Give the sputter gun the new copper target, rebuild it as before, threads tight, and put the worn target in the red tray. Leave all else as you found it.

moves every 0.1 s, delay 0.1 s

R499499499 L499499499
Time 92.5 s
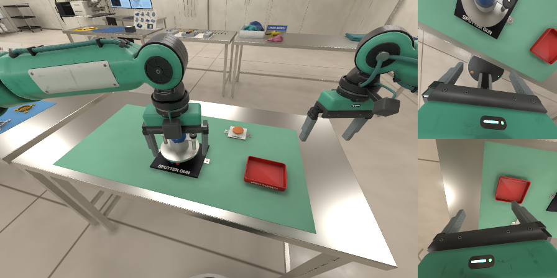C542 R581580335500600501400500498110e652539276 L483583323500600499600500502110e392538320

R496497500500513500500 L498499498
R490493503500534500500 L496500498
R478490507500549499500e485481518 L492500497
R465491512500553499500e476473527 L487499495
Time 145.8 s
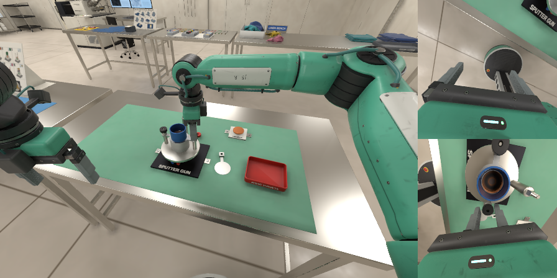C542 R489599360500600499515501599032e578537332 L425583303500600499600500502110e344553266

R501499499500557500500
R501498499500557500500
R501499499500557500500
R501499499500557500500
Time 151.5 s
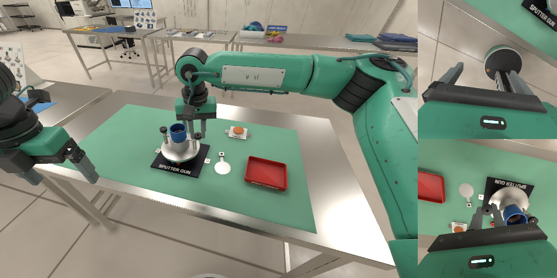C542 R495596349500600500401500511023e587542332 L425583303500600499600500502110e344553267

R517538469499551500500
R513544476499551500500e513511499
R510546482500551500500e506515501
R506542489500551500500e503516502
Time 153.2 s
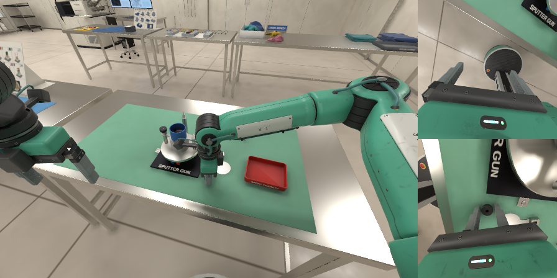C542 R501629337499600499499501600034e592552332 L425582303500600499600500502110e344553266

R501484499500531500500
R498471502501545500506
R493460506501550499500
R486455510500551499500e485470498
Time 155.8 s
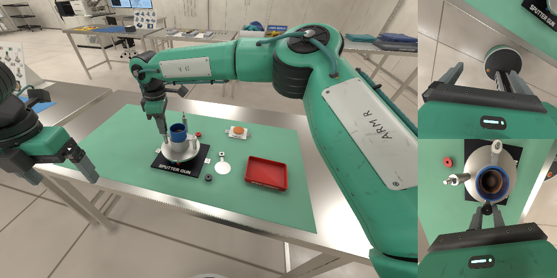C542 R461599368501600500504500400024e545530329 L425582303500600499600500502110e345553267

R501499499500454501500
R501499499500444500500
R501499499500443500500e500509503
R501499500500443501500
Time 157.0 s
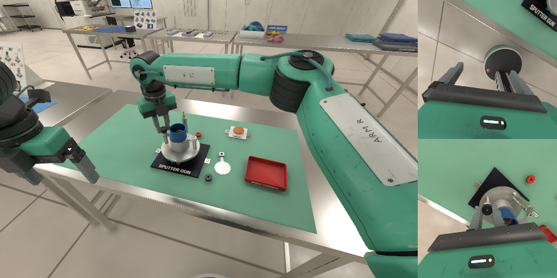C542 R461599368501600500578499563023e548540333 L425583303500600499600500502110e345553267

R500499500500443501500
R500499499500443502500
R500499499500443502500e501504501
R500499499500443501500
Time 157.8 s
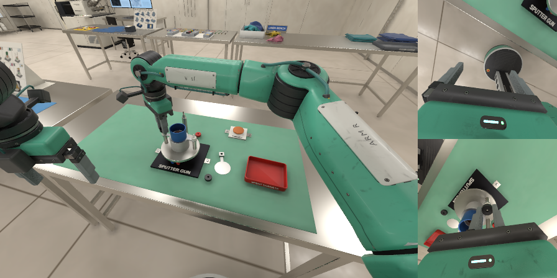C542 R461599368500600500423500564023e549546335 L425583303500600499600500502110e344553267

R500499499499443501500
R500499499499443501500
R501499499500442501500
R501499499500442501500
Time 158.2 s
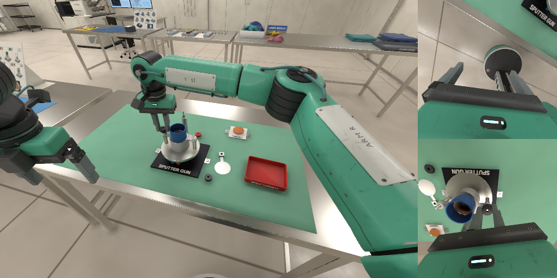C542 R461599368500600499400500496023e549548335 L425583303500600499600500502110e344553267

R501499499500445501500
R501499499500459501500
R501499499500474501510
R501499499500487501509
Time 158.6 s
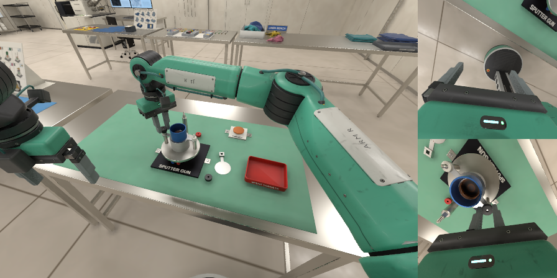C542 R461599368501600499430500429023e548550335 L425583303500600499600500502110e345553267

hold
hold
R501499499500504500500
R501499499500523500500
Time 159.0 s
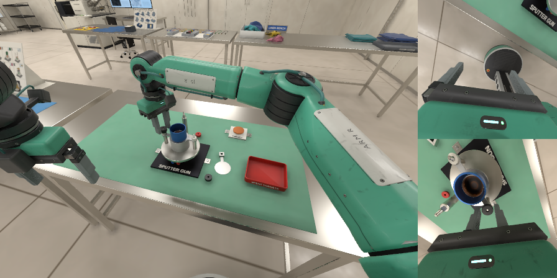C542 R461599368500600499438500422032e549550335 L425583303500600499600500502110e345553267

R501499499500544500500
R501499499500555500500
R501499499500557500500
R501498499500557500500e498493499
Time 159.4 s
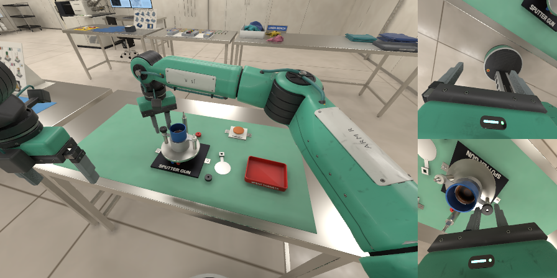C542 R461599368500600499404500473032e549549335 L425583303500600499600500502110e345553267

R501499498500557500500
R501499498500557499500
R501499499500557500500
R501499500500557500500
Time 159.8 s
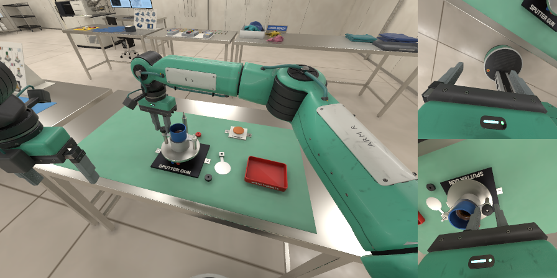C542 R461599368500600499411500545032e549547335 L425583303500600499600500502110e345553267

R501499499500557500500
R501499499500557500500
R501499499500557500500
R501499499500557500500
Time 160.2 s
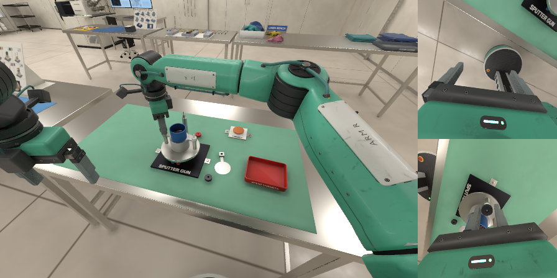C542 R461599368499600500483500599032e549544334 L425583303500600499600500502110e345553267

R501499499500557499500
R501499499500557499500
R501499499500557500500
R501499499501557500500e497491497
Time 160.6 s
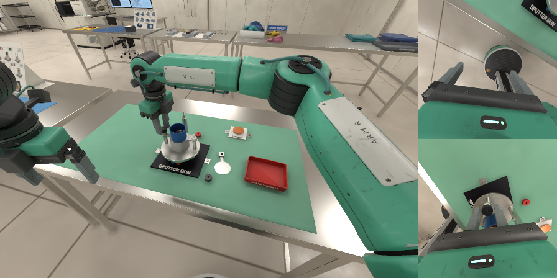C542 R461599368500600500554500584032e548542334 L425583303500600499600500502110e345553267

R502499499500557500500
R501499498500557500500
R501499499500557499500
R501499499500557499500
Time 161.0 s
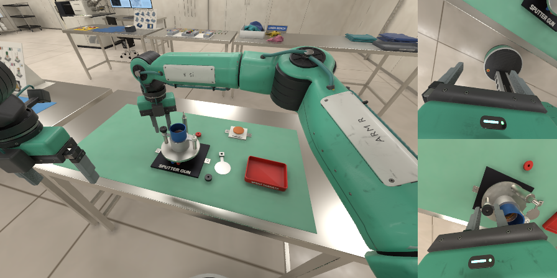C542 R461599368500600501599500517032e548538333 L425582303500600499600500502110e345553267

R501499498500553500500
R502499499500534500500
R502498499500513500500
R501499499
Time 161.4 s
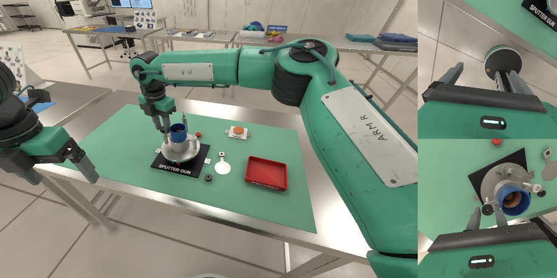C542 R461599368501600500585500448032e547535331 L425582303500600499600500502110e345553267

R500499499500500500468
hold
hold
R501499499
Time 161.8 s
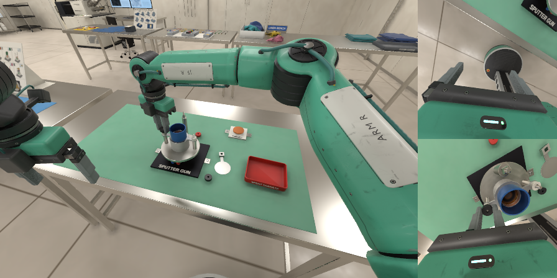C542 R461599368501600500585499447024e547535331 L425582303500600499600500502110e344553267

R501499499500496500500
R501499499500476500500
R501499499500455501500
R501499499500445501500
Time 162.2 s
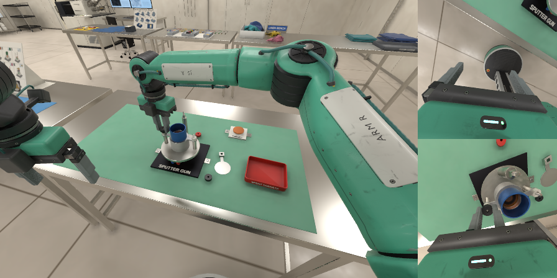C542 R461599368501600500598499478024e547537332 L425583303500600499600500502110e345553267

R501499499500444501500
R501499499500443501500
R501499499500443501500e500507502
R501499499500443501500
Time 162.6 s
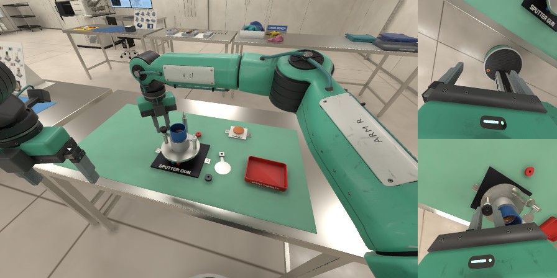C542 R461599368501600501582499557024e548540333 L425583303500600499600500502110e345553267

R501499499500443501500
R501499499500443501500
R501499499500443501500
R501499499499443501500
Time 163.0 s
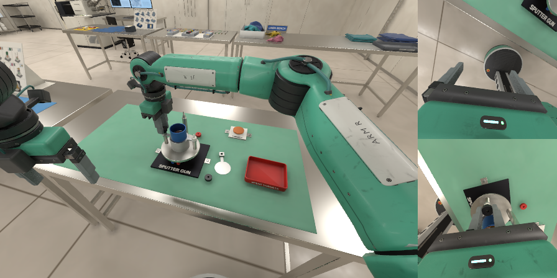C542 R461599368500600501523499597024e549542334 L425583303500600499600500502110e345553267

R501499499500443500500
R501499499500443500500
R501499499500443500500
R501499499500443501500
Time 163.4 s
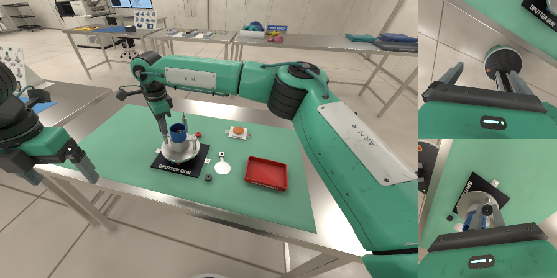C542 R461599368500600500443500582024e549546334 L425583303500600499600500502110e345553267

R501499499500443501500
R501499500500442501500
R501499499500442500500
R501499499500443500500
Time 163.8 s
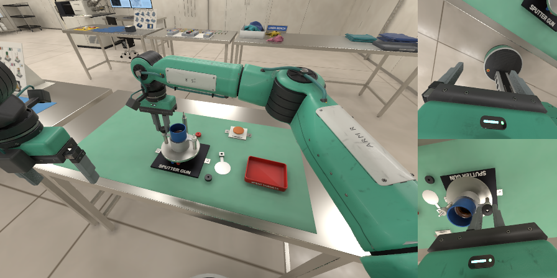C542 R461599368500600499400500502023e549549335 L425583303500600499600500502110e345553267

R501499499500446500500
R501499499500458501500
R501499499500472501510
R501499499500486500509
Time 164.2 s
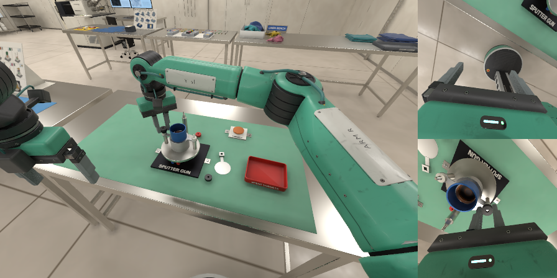C542 R461599368500600500417500444027e549550335 L425583303500600499600500502110e345553267

hold
hold
hold
hold
R501499499500523500500e498496499
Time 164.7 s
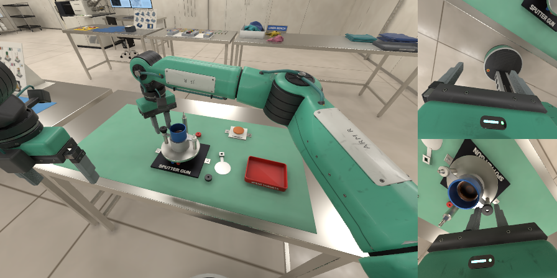C542 R461599368501600499420500440032e548550335 L425583303500600499600500502110e345553267

R501499499500546500500
R501498499500557500500
R501499499500557500500
R501499499500557500500
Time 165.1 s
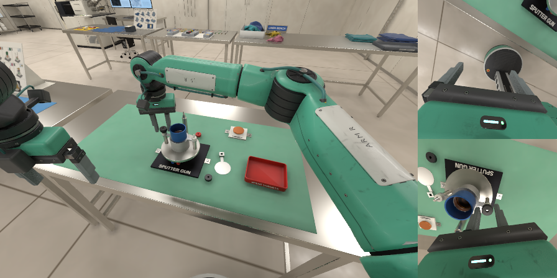C542 R461599368500600499401500510032e549548335 L425583303500600499600500502110e345553267

R501499499500557500500
R501499499500557500500
R501499499500557500500
R501499499500557500500
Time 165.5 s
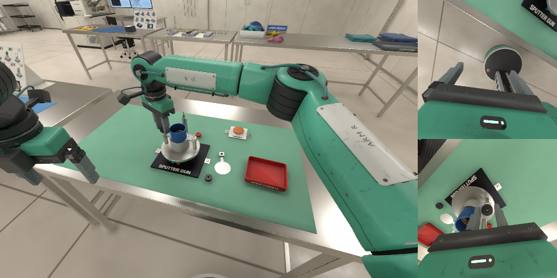C542 R461599368499600499441500581032e549546335 L425583303500600499600500502110e345553267

R501499499500557499500
R501499499500557499500
R501499499501557500500
R501498499501557500500e498492498
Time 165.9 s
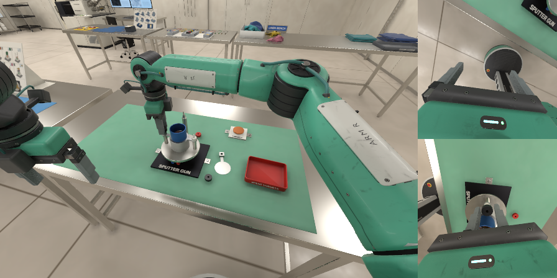C542 R461599368500600500520500598032e549544334 L425583303500600499600500502110e345553267

R502498499500557500500
R502499499500557500500
R501499499500557500500
R501499499500557499500
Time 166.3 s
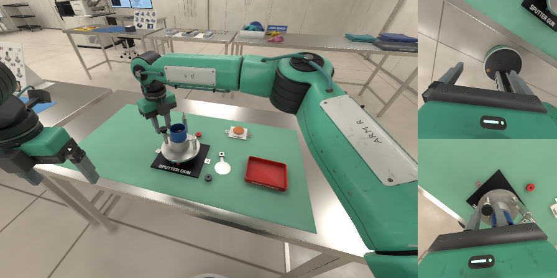C542 R461599368500600501581500559032e549541333 L425583303500600499600500502110e345553267

R501499499500557499500
R501499498500557500500
R501499498500557500500e495490496
R501499499500557500500
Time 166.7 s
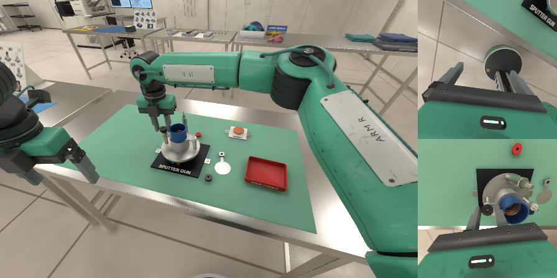C542 R461599368500600500598500480032e548538332 L425583303500600499600500502110e345553267

R501499499500553499500
R501499499500534500500
R501499499500513500500
hold
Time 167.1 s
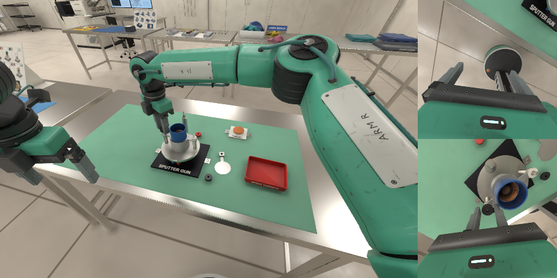C542 R461599368500600500569500427032e546534331 L425582303500600499600500502110e345553267

R502499499500500500468
hold
R501499499
hold
R501499499500496500500
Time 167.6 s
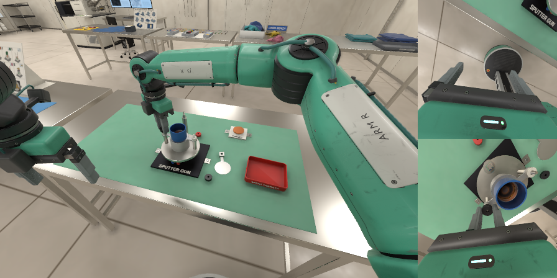C542 R461599368501600500568499427024e546533331 L425582303500600499600500502110e345553267

R501499499500477500500
R501499499501456500500
R501499499500445501500
R501499499500443501500
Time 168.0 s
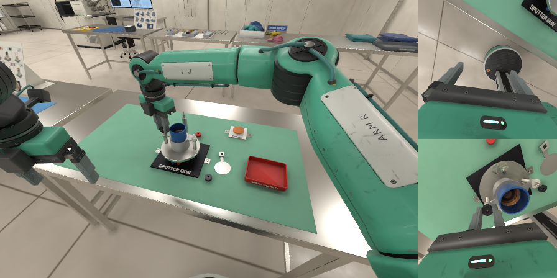C542 R461599368501600500588499452024e547535331 L425582303500600499600500502110e345553267

R501499499500443501500
R501499499500443501500
R501498499500443501500
R501498499500443501500
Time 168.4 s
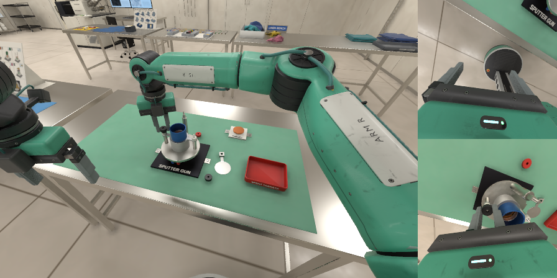C542 R461599368501600501590499543024e548540333 L425582303500600499600500502110e345553267

R501498499500443501500
R501498499500443501500
R501498499499443501500
R501498499499443501500e498505501
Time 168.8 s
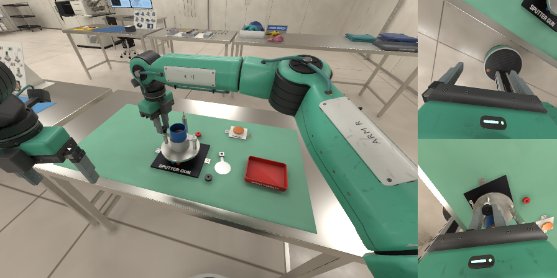C542 R461599368500600501539499592024e549543334 L425582303500600499600500502110e345553267

R501498499500443501500
R501498499500442500500
R501498499500442500500
R501498499500443501500
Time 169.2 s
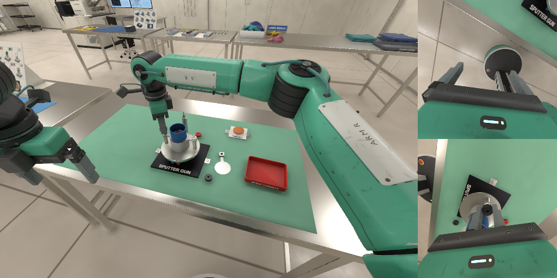C542 R461599368500600500457500590024e549545334 L425583303500600499600500502110e345553267

R501498499500443501500
R501498499500443501500
R501498499500443501500
R501498499500443501500
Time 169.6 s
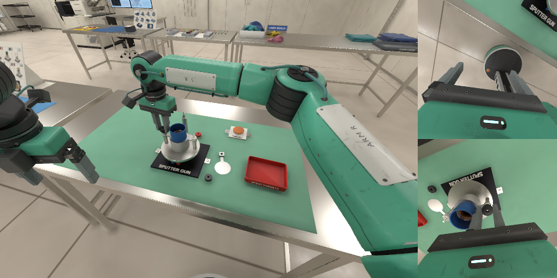C542 R461599368500600499402500519024e549548335 L425583303500600499600500502110e345553267

R501498499500443501500
R501498499500445501500
R501498499500458501500
R501498499500473500510
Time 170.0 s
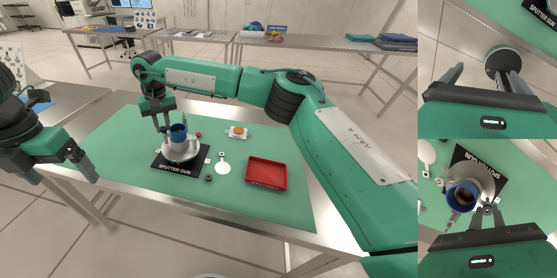C542 R461599368500600499414500449024e549550335 L425583303500600499600500502110e345553267

R501499499500486500508
R500499499500499501500
R501500499500523500500
R501499499500545500500
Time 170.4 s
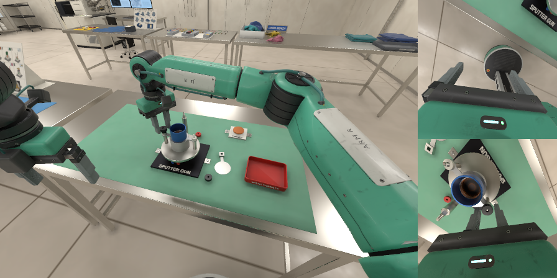C542 R461599368500600499428500430032e548550335 L425583303500600499600500502110e345553267

R501499499500555500500
R501499499500557500500e499494499
R501499498500557500500
R501498498500557500500
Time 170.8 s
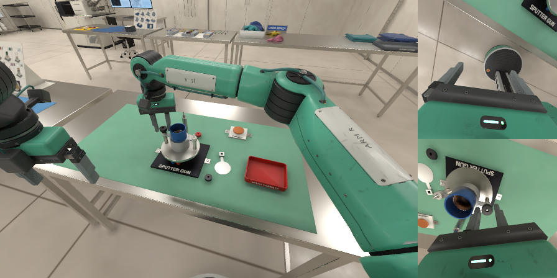C542 R461599368500600499400500506032e549548335 L425583303500600499600500502110e345553267

R501499499500557500500
R501499499500557499500
R501499499500557499500
R501499499500557500500
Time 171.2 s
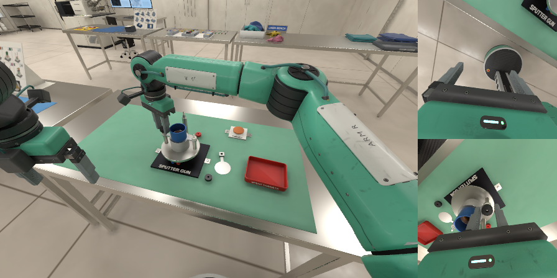C542 R461599368500600500438500578032e549546334 L425583303500600499600500502110e345553267

R501499499500557500500
R502499499500557500500
R502499499501557500500
R501499499501557500500
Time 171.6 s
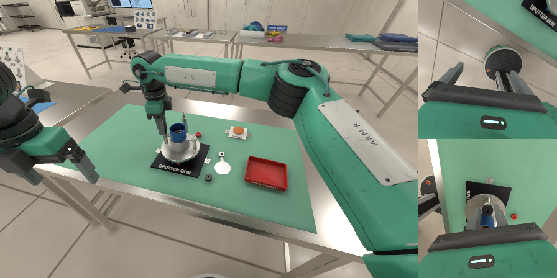C542 R461599368499600500506500600032e549544334 L425583303500600499600500502110e345553267

R501499499500557500500
R501499499500557499500
R501498499500557499500e495492497
R501498499500557500500
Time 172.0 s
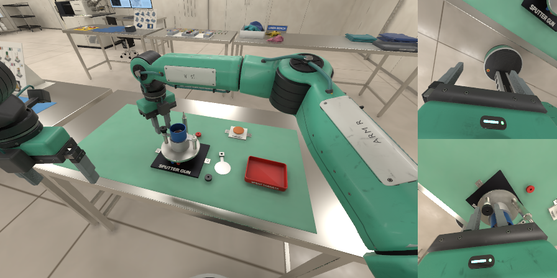C542 R461599368500600501578499563032e548541333 L425583303500600499600500502110e345553267

R501499499500557500500
R502500499500557500500
R501499499500557500500
R501499498500557500500
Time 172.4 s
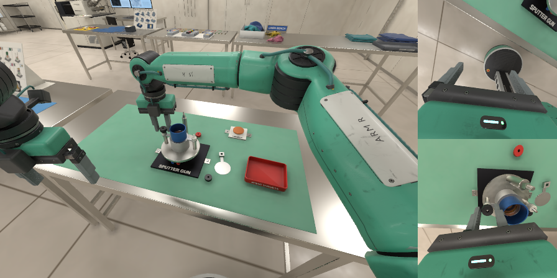C542 R461599368500600501597500474032e548537332 L425583303500600499600500502110e345553267

R501499498500557499500e493489495
R501499499500553499500
R501498499500534500500
R502498499500513500500
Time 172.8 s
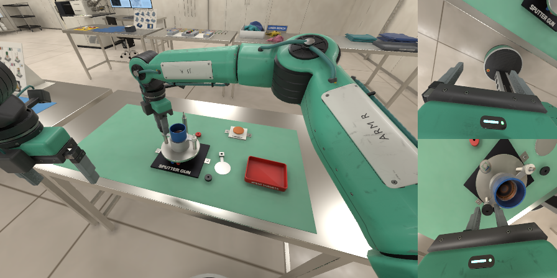C542 R461599368501600500556500417032e546533331 L425583303500600499600500502110e345553267

R502499499
R501499499500500500468
hold
R501499499
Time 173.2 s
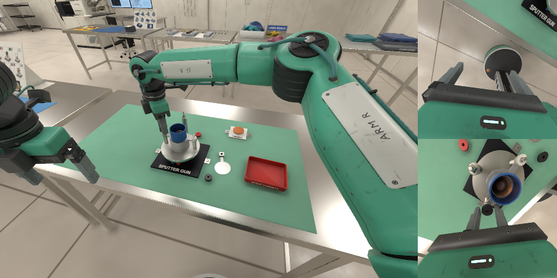C542 R461599368501600500546499411026e546532330 L425583303500600499600500502110e345553267

hold
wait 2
R501499499500478500500
R501499499500456501500
R501499499500446501500
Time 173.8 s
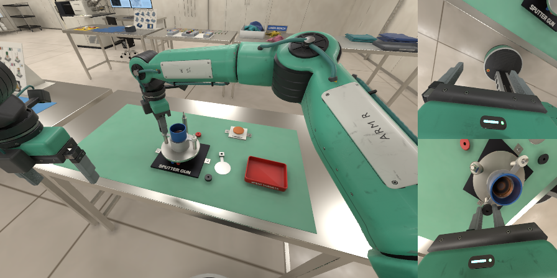C542 R461599368501600500564499423023e547534331 L425583303500600499600500502110e345553267

R501499499500446501500
R501499499500446501500
R501499499500446501500
R501499499500446501500
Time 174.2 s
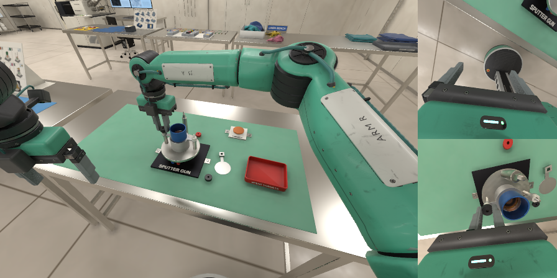C542 R461599368501600501600499491023e548538332 L425583303500600499600500502110e345553267

R501499499500446501500
R501499499500446501500
R501499499500446501500
R501499499499446501500
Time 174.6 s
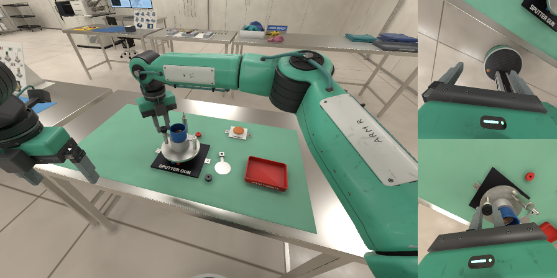C542 R461599368501600501582499557023e548541333 L425583303500600499600500502110e345553267

R501499499499446501500
R501499499499446501500
R501499499500446501500
R501499499499447501500
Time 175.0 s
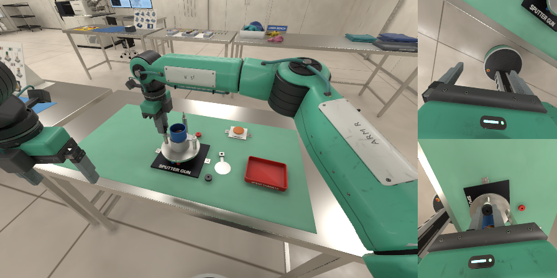C542 R461599368500600501517499598023e549544334 L425583303500600499600500502110e345553267

R501498499499447501500e499503500
R501498499500446501500
R501498499500446501500
R501497499500446501500
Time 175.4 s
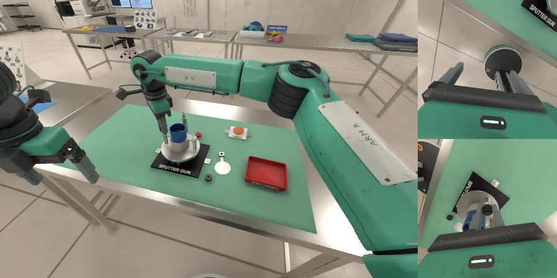C542 R461599368499600500435500576023e549546335 L425583303500600499600500502110e345553267

R501497499500446501500
R501497499500446500500
R501497499500446501500
R501496499500446501500
